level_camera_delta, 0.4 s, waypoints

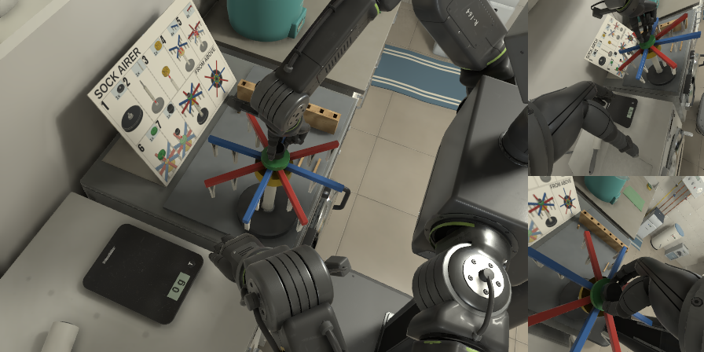R 71 673 508, -11 97 -19, 47 22 85, 30, tips 13 17 104, 20 60 105, 5 59 105, -8 35 47, -18 35 43. L 20 595 218, 4 100 -8, 50 -8 -86, 81, tips 13 10 103, 18 -89 104, 3 -90 105, -11 -90 102, -24 -88 86. Base. Camera 939, 6 83 55, 100 -7 0

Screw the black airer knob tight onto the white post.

R500500500500495500503t500499500i500501500m500501500r500499501l500500500 L500500500t500500500 B500500500
